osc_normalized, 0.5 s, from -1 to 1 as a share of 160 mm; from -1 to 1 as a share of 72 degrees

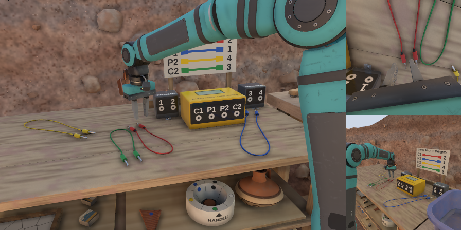R 530 522 59, 5 5 -100, -69 72 0, 32. Camera -267 306 355, 93 11 -35, 10 -99 -5

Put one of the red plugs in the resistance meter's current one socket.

[-0.003, -0.003, -0.236, -0.001, 0.001, 0.016, 0.42]
